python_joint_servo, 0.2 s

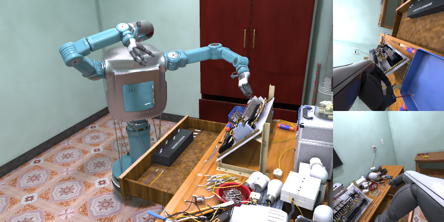R joints 137 25 -72 117 -109 94 -34, 506 4 1166, 42 68 -59, 83 -56 -5, 96, tips 15 -12 123, 21 106 124, 4 106 125. L joints 75 100 -62 99 110 -35 -65, 537 550 894, 46 34 -82, -69 72 -8, 0, tips 18 -38 106, 19 -52 108, 6 -44 63. Torso joints 149. Camera 1835 -293 1466, -89 25 -39, 29 96 -6
right.servo_j([2.398, 0.444, -1.251, 2.046, -1.910, 1.633, -0.588])
right.gripper.move(0.096)
right.move_thumb(0.015, -0.012, 0.123)
right.move_index(0.021, 0.106, 0.124)
right.move_middle(0.004, 0.106, 0.125)
left.servo_j([1.311, 1.743, -1.083, 1.733, 1.920, -0.606, -1.134])
left.gripper.move(0.000)
left.move_thumb(0.018, -0.038, 0.106)
left.move_index(0.019, -0.052, 0.108)
left.move_middle(0.006, -0.044, 0.063)
torso.move(0.149)

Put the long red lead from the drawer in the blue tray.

left.servo_j([1.346, 1.547, -0.984, 1.453, 1.910, -0.882, -1.164])
left.move_thumb(0.018, -0.043, 0.104)
left.move_index(0.020, -0.047, 0.105)
